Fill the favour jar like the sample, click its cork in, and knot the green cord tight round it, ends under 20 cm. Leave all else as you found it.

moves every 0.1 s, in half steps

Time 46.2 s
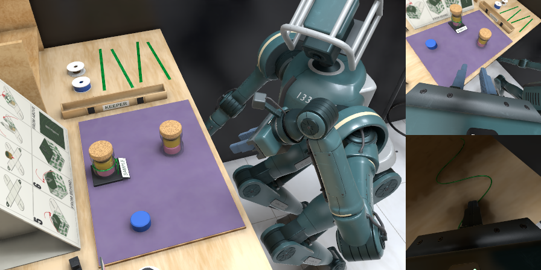C543 R439867575436576509514500599000e522768581 L515670426438567540554500584030e578699382

hold
hold
R510504503501498498500
R524504507499494497500
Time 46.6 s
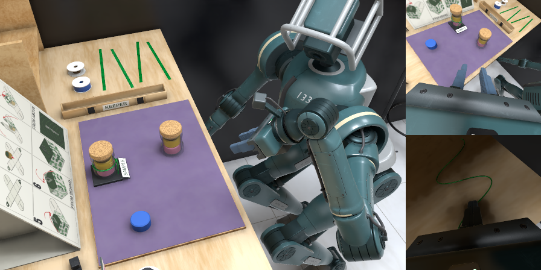C543 R439867575436576508513500599000e522768582 L515670426438567540554500584030e578699382

R540504514500490496500
R552504523500488496500
R554506531500486496500
R551506536500486496500
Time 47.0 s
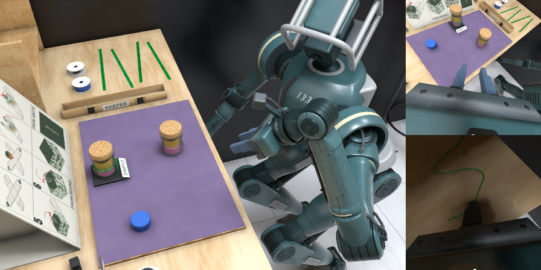C543 R448867579437577503505501600000e529768594 L515670426438567540554500584030e578699382

R548506541500486496500
R544506544501488494500
R539506545503490495500
R531506543502490497500
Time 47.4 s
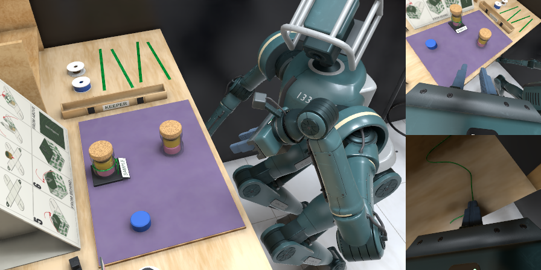C543 R456867587439579497496500600000e533765604 L515670426438567540554500584030e578699382

R522506534
R514506520
hold
hold
hold
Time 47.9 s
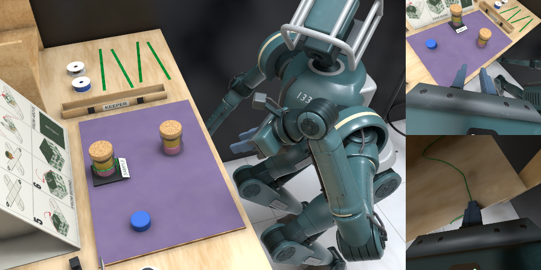C543 R458867591439579495493501600000e535764607 L515670426438567540554500584030e578699382

R499506502
R486506497
R473504491501500498500
R466504487
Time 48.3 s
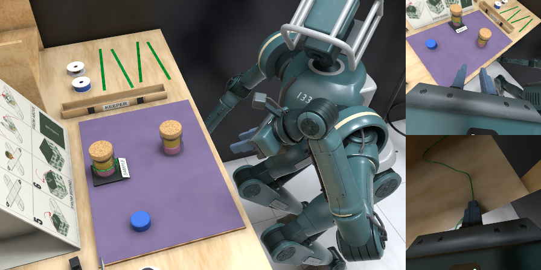C543 R454867590439579496493500600000e532764605 L515670426438567540554500584030e578699382

R466504487
R469504487
R476502489
hold
